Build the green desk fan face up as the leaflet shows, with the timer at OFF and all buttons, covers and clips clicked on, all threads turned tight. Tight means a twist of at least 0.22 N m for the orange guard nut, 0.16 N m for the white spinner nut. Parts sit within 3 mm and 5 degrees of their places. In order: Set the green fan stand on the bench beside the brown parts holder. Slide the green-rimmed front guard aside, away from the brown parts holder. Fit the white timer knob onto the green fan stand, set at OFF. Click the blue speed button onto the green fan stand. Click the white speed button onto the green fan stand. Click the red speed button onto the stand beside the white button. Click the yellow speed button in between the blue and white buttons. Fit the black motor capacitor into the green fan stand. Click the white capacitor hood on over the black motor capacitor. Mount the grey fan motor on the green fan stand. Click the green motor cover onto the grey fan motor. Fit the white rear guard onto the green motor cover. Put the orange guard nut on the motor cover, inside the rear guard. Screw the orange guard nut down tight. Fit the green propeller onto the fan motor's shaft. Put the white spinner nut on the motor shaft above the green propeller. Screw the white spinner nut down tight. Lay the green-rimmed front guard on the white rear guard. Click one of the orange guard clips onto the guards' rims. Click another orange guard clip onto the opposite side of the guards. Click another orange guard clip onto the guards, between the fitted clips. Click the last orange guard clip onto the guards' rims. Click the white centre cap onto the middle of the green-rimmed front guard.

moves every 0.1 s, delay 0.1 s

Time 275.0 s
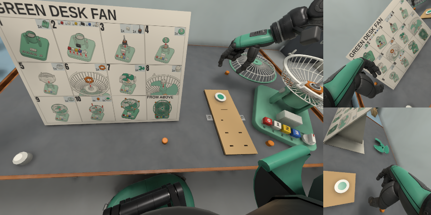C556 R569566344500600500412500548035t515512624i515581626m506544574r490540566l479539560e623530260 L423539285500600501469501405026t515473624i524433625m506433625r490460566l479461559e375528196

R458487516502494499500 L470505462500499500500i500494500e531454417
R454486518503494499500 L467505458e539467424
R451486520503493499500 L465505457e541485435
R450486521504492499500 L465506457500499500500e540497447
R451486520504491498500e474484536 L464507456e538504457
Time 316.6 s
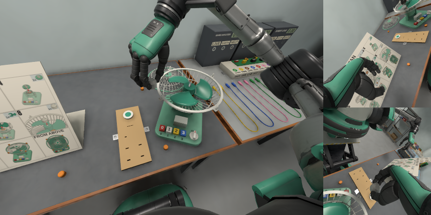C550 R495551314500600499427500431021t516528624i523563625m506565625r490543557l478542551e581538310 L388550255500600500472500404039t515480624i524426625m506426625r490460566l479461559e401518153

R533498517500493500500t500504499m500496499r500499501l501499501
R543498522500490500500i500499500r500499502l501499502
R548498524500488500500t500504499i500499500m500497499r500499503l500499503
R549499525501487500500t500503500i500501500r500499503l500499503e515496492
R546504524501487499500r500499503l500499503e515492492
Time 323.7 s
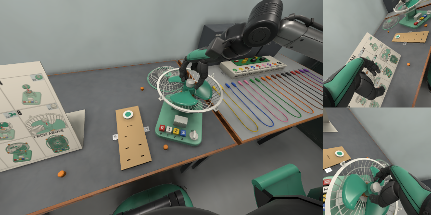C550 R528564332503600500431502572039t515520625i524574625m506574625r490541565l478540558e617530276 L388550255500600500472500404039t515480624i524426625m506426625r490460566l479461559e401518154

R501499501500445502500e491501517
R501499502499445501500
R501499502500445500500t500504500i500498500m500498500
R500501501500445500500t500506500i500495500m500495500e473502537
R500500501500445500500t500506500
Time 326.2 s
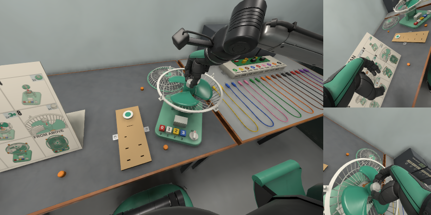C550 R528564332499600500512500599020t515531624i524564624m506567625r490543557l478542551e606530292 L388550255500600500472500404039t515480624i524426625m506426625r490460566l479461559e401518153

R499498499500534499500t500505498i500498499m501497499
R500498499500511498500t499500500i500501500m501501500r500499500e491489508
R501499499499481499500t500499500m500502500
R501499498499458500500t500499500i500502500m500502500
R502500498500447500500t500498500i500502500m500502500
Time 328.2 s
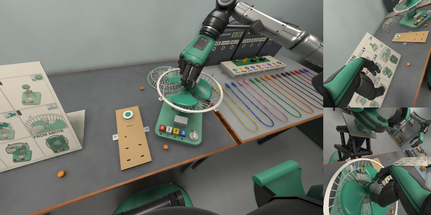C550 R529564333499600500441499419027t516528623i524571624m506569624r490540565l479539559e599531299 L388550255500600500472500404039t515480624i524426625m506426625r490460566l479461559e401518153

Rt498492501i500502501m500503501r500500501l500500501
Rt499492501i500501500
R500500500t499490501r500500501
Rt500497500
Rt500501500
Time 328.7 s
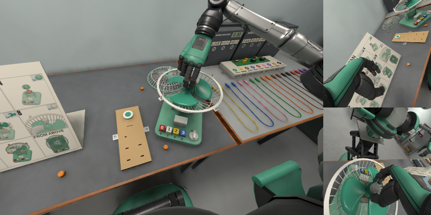C550 R529564333500600500451500413035t515521624i523571625m506572625r490541566l478539560e596531301 L388550255500600500472500404039t515480624i524426625m506426625r490460566l479461559e401518154

R500501501m500499500
hold
R500500500t500501500
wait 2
Rt500505500i500496500m500495500
hold
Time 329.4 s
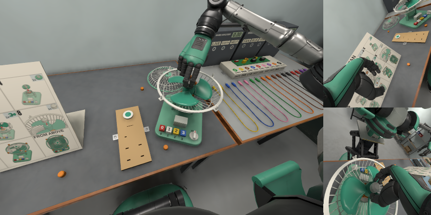C550 R529564333500600500451500413034t515522624i523571625m506571625r490540566l478539560e596531301 L388550255500600500472500404039t515480624i524426625m506426625r490460566l479461559e401518153

Rt500505500i500496500m500496500
R500500500500504500500t500505499i500499500m500498499
R500500500500523500500t502521493i499491497m500491496r500500498l501500498e516497487
R501500499500542500500t504534485i498484494m500483492r500500497
R501499498500553500500t504536483i498482494m499482492r500500497l501501497
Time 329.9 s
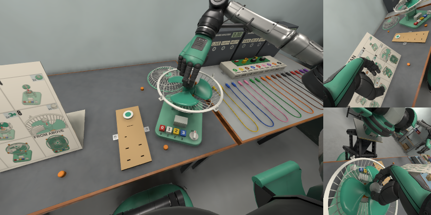C550 R529565333501600500434500425021t515530623i524566625m506567625r490540565l479539559e602531296 L388550255500600500472500404039t515480624i524426625m506426625r490460566l479461559e401518153

R501499498500555500500t505537482i497480493m499479491r500500497
R500498499501555500500t505536483i497481493r500500497l501500498
R499498499501555500500t504531486i497483494m500482493r500500497l500500498
R499499499501555501500t503526490i498487496m500486495r500500497l500500498
R500499498500555501500t503519493i499491497m500489496l500500498
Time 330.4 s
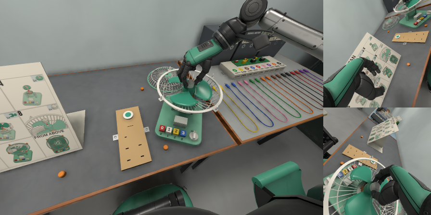C550 R529565333501600500400501503020t515531623i524565624m506566625r490540561l479540555e614531282 L388550255500600500472500404039t515480624i524426625m506426625r490460566l479461559e401518154

R499499498500555501500t502513496i499494499m500492498r500501497l500501498
R499499499500555500500t502509498i499496499m500494498l500501498
R498499499500555500500t501507498m500495498l500501498
R498499500500555499500t501507498i499497499r500501499e487497526
R498499500501556499500t502509498i499496499m500494498l500501499
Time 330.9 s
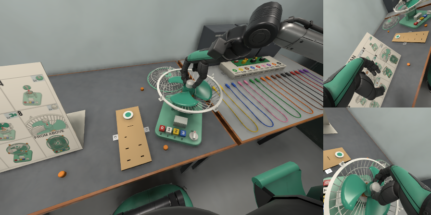C550 R528565333499600499455501589022t515529624i524565625m506567625r490541557l478541552e616530279 L388550255500600500472500404039t515480624i524426625m506426625r490460566l479461559e401518154

R499499500501556499500t503516495i499493498m500491497r499501499
R499499500500555500500t504526491i498488496m500487495e460493546
R499499500500551499500t502520493i498490497m500489496r500501500
R499498500500534498500t500506498i499497499m500496499r501500500
R499498500500511499500t500498500i500501500m500501500
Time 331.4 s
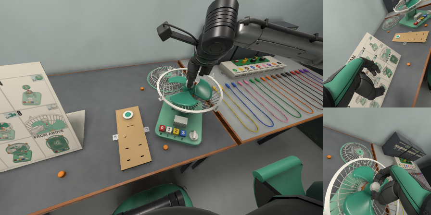C550 R528565333499600500545500589021t515530624i524565625m506567625r490543556l478542551e599527298 L388550255500600500472500404039t515480624i524426625m506426625r490460566l479461559e401518153

R500499499500481499500t500498500i500502500m500502500
R501499498500458499500t500498500i500502500m500502500
R502499498500447499500t500498500i500503500m500502500
R502499499500445500500t500494500i500505500m500504499r500499502l500499501
R502500500500444500500i500505501m500504500r500497503l501498503
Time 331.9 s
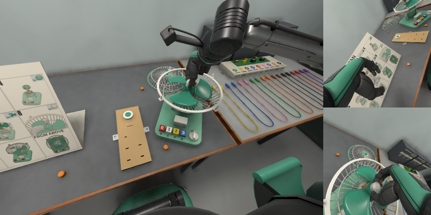C550 R527565333501600500494500600028t515526624i524569625m506570625r491542556l478542551e612529284 L388550255500600500472500404039t515480624i524426625m506426625r490460566l479461559e401518154

R502500500500444501500t500495500r499499506l501498506
R502500500500445501500t500498501r499499504
R501499501500445501500r500499503
R501499502500444501500m501500500r500500502l500500502
R501499502500444501500r500500502
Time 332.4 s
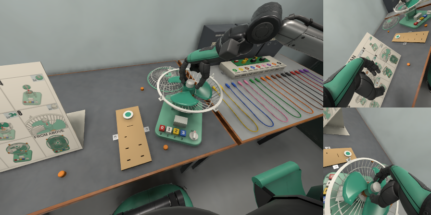C550 R528565332501600500419501558038t515521624i524573626m506573625r490540562l479540557e618530275 L388550255500600500472500404039t515480624i524426625m506426625r490460566l479461559e401518154

R501500501500445501500r500500502l500500502e485498527
R500500501500445501500t500504500i500496500m500498500r500500502
R500499502500445500500t500506500i500494500m500495500
R500500501500444500500t500506500i500494500
R500500501500444500500t500504500i500495500m500495500
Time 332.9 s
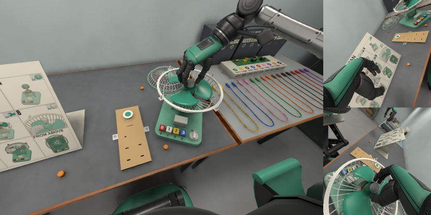C550 R529564333500600500411500455029t515525625i524569626m507570625r490540566l479539559e606530292 L388549254500600500472500404039t515480624i524426625m506426625r490460566l479461559e401518153

R499501500500448500500t501505499i499496499m500498500
R499500500500467499500t502518494i499491497m499492497r500501498l500500498
R500500500500491499500t503529489i498485495m499488495r500500497e493497505
R501500500500520499500t502527490r500500497l501500497
R502499499500542499500t501525491m500488496r500500497
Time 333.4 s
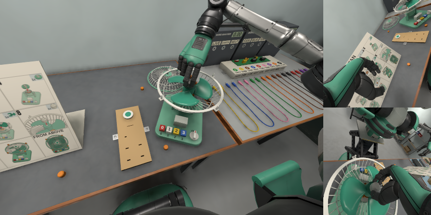C550 R529565333500600500447499415021t516530624i524565625m506567624r490540563l478540557e598530299 L388550255500600500472500404039t515480624i524426625m506426625r490460566l479461559e401517153

R502499498500553500500t502523492r500500497l501501498
R500499499501556500500t502521493i498488497m500490497r500500497l500500498
R499499499501556500500t502516495i498491498m500493498r500500497l500500498
R500499499500556500500t502512496i498494498m500495498l500500498
R500499499500555500500t502508498i499495499m500497499r500501498l500501498
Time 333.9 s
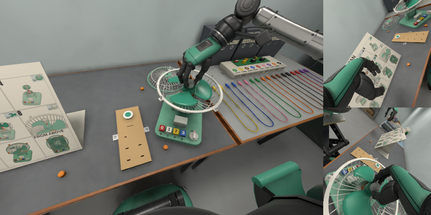C550 R529565333501600500400501493021t514530624i524565625m506567625r490540559l479540554e614531282 L388550255500600500472500404039t515480624i524426625m506426625r490460566l479461559e401518154

R500499499500555500500t502506499i499496499m501498499l500501498
R499499499501555500500t502507499i499495499m501496499
R499500499501555500500t502508498m500496499r499501499l500501499
R499500500501555500500l500501499
R499500500500555500500t502507498m500497499r500501499e488497524
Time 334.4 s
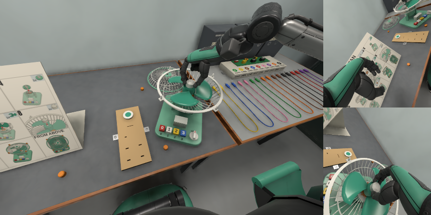C550 R528565333500600499438501579022t514529624i524566626m506568625r490541557l478541552e617530276 L388550255500600500472500404039t515480624i524426625m506426625r490460566l479461559e401518154

R499500500500555500500r500502499
R499499500500555499500t502508498m500495499
R499499500500555499500t502511497i498493498m500494498e461492547
R499499500500552499500t502509498i499494499m500496499
R499499500500534498500t501503500i500498500m500499500
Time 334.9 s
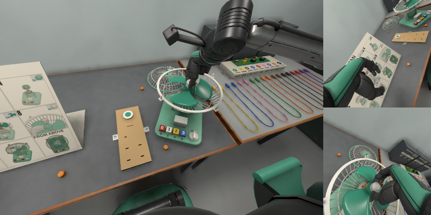C550 R528565333498600500522501598022t514529624i524565626m506567625r490543556l478542551e606528292 L388550255500600500472500404039t515480624i524426625m506426625r490460566l479461559e401518153

R499499499500514498500t500499500i500501500m500501500
Rt500499500i500502500m500502500
Rt500498500i500502500m500502500
Rt500497500i500502500m500502500
Rt500496500i500503500m500503500
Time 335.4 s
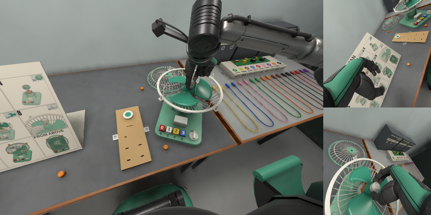C550 R527564333500600500550500587027t514527624i525568626m506570625r490543556l478542551e598527299 L388550255500600500472500404039t515480624i524426625m506426625r490460566l479461559e401518154

hold
Ri500503500m500501500r500499502l500499501
R501499500t501499500i499501500m500499500r500497503l500498504
Rt501499500r500497504l501497504
R501499499r500499506l501499505
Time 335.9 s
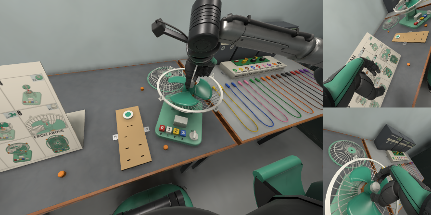C550 R527564333500600500550500587033t514523624i524572626m506572625r490542558l478541552e599527299 L388550255500600500472500404039t515480624i524426625m506426625r490460566l479461559e401518153

Rr500500505
Rr500500504l500500503
R500500500
R500500500500488500500t500497500i500502499m500502500r500500502l500500502
R500500500500467500500
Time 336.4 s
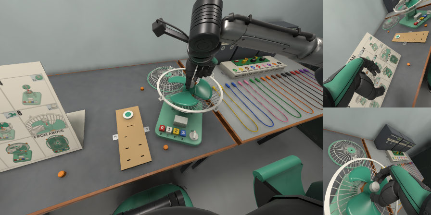C550 R528564333500600500550500587034t515523624i524572626m506571625r490540565l478539558e599527299 L388550255500600500472500404039t515480624i524426625m506426625r490460566l479461559e401518153

R501500499500452500500
R502500499500446500500
R502500499500445500500
R502499500500444501500
R501499501500444501500
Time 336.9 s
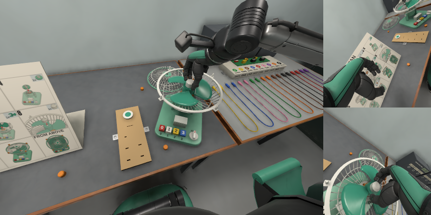C550 R528565332501600499465501594038t514520624i524574625m506573625r490540566l478539560e616530278 L388550255500600500472500404039t515480624i524426625m506426625r490460566l479461559e401518154

R501499501500445501500
R501500501500445501500
R501500501500445502500
R501499502500445502500e488499523
R501499502500445501500
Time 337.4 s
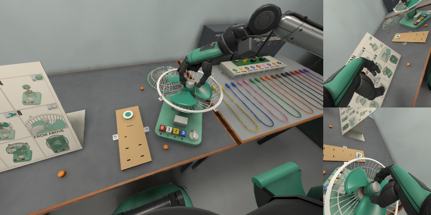C550 R529565333501600500403501522038t514520624i524574625m506573625r490540566l478539560e615530279 L388550255500600500472500404039t515480624i524426625m506426625r490460566l479461559e401518154

R500499501500445500500t501506500i500496500m500495500
R499501500500445500500
R499501501500445500500i500496500m500495500e466500538
R500500501500445500500t500504500i500496500m500496500
R500500501500456499500m500497500
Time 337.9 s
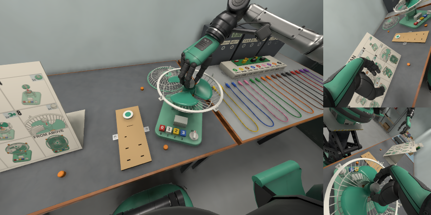C550 R529564333499600500421500439029t515525624i524570625m506569625r490540566l478539560e604530294 L388549254500600500472500404039t515480624i524426625m506426625r490460566l479461559e401518153

R500500501500478499500t499500500i500501500m500499500
R501500500500506499500t501518494i499493498m500491496r500500498l501500499
R502500499500532499500t503527490i498488496m500487494r500500497l501500497e522498481
R501500498500549500500t503521493i499491498m499489496r500500497
R501499498500555500500t504523491i499489497m499488495r500500497l501500497
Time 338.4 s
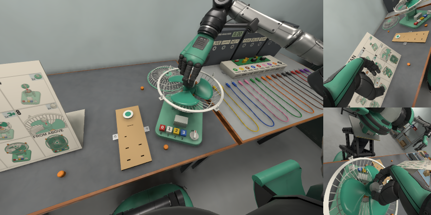C550 R529565333500600500428500431021t514530623i523566624m507566625r490540564l479539558e604530294 L388550255500600500472500404039t515480624i524426625m506426625r490460566l479461559e401517153

R500499498500556500500t504526489i499487496m499486494r500500497
R500499499500555500500t504528489i498486496m500485494r500500497l500500498
R500499499500555500500t505531487i498484495m500483493r500500497l500500498
R499499498501556500500i497483495m500482493l500500498
R499499498501556500500t504527490i498486496m499485495r500501497l500501498
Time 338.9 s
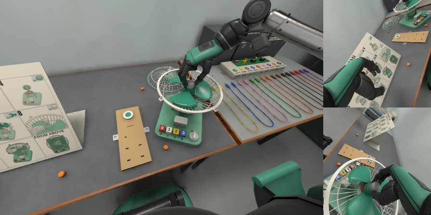C550 R529565333501600499401501512020t514531623i524566625m506566625r490540560l479539554e615531280 L388550255500600500472500404039t515480624i524426625m506426625r490460566l479461559e401518153

R499499498501555501500t504522492i498489497m499488496l500501498
R499499499500555501500t504517495i498492498m499490497
R498499500500556500500t503512497i499494499m500493498r499501499l500501499
R498499500500556500500t502509498i499496499m500495498l500501499e483495531
R498499500501556500500t502506499i499497500m500496499r500501499
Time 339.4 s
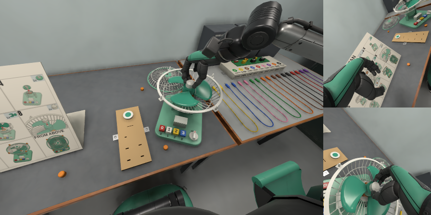C550 R528565333500600499454501589021t515529624i524566625m506565625r490541557l478541552e617530277 L388550255500600500472500404039t515480624i524426625m506426625r490460566l479461559e401518154

R498499500501555499500t502505499i499498499m500497499r500502499
R498500500500555499500r500501500
R498499500500544499500t501503499i500499499m500498499e465494536
R499499500501524499500t499500500i500500501m500499500r500499500
R500499500501496499500t500499500i500501500m500501500r500499500
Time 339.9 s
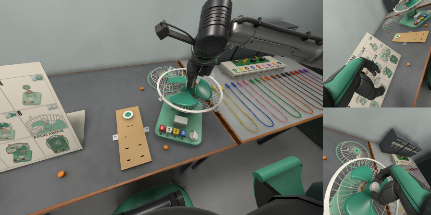C550 R528564333500600500547501588023t515528624i523567625m506566625r490542556l478541551e599527298 L388550255500600500472500404039t515480624i524426625m506426625r490460566l479461559e401518153

R500500499500469500500t501499500i500501500m500502500
R501500499500452500500t501498500i500502500m500502500
R502499499500446500500t500497500i500503500m500503500
R502499499500444500500t500494500i500506500m500506500r500499504l500499503
R501499499500444501500i500503500m500505500
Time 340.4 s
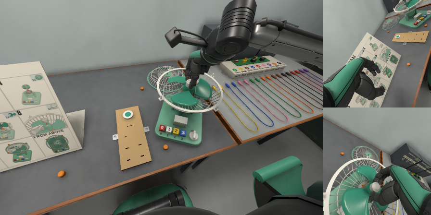C550 R528565333501600499484501599030t515525624i523570625m506570626r490541556l478541551e614529281 L388550255500600500472500404039t515480624i524426625m506426625r490460566l479461559e401518154

R501499500501445501500m500503500l501498504
R501499501501445501500r500500505l501499504
R501500501500445501500t500499500l500500503
R501499502500445502500r500500504l500500503
R500499501499445501500e487499524
